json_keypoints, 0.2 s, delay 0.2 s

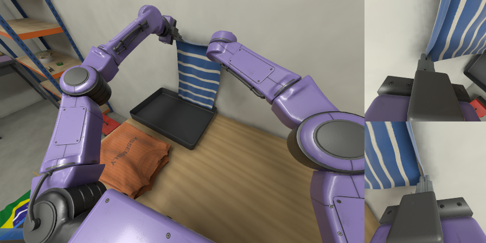R 758 96 1228, 97 10 -24, 24 -4 97, 2. L 802 327 1228, 88 -15 -45, -45 8 -89, 2. Base. Head 22 48. Camera 124 30 1405, 62 25 -74, 38 -93 0
{"right": {"points": [641.9, 84.8, 1256.2, 755.2, 96.9, 1217.0, 760.6, 95.9, 1238.5]}, "left": {"points": [696.9, 345.5, 1282.9, 797.4, 328.2, 1218.6, 807.3, 326.5, 1238.3]}, "base": [0.0, 0.0, 0.000], "head": [0.385, 0.837]}

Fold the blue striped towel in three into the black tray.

{"right": {"points": [641.0, 84.9, 1256.8, 754.0, 97.0, 1216.5, 760.0, 95.9, 1240.4]}, "left": {"points": [696.0, 345.2, 1283.5, 796.3, 328.1, 1218.9, 806.6, 326.3, 1239.6]}, "head": [0.383, 0.836]}
